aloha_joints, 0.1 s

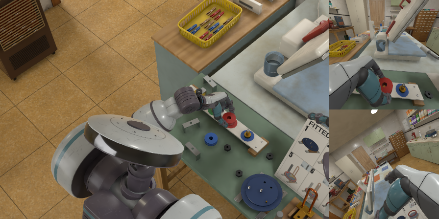R joints 58 75 -7 131 -110 62 -77, 618 -284 1386, 43 77 -47, 87 -50 -2, 119, tips 21 -14 152, 30 130 154, 6 130 155. L joints 32 27 -17 121 24 -76 58, 662 125 915, 12 -51 -85, -96 -28 3, 30, tips 21 -22 153, 22 -88 155, 8 -56 79. Torso joints 504. Camera -258 -520 2547, 39 44 -81, 68 -73 -6
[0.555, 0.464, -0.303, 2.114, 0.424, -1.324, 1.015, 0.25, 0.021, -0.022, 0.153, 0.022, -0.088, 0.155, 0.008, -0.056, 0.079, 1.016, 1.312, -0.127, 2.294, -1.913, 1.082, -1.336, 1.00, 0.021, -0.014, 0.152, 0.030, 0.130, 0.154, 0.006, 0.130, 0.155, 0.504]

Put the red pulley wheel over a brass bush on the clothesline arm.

[0.590, 0.442, -0.301, 2.072, 0.375, -1.337, 1.040, 0.12, 0.022, -0.040, 0.150, 0.025, -0.071, 0.151, 0.009, -0.056, 0.079, 1.013, 1.314, -0.124, 2.295, -1.912, 1.080, -1.336, 1.00, 0.021, -0.014, 0.152, 0.030, 0.130, 0.154, 0.006, 0.130, 0.155, 0.504]
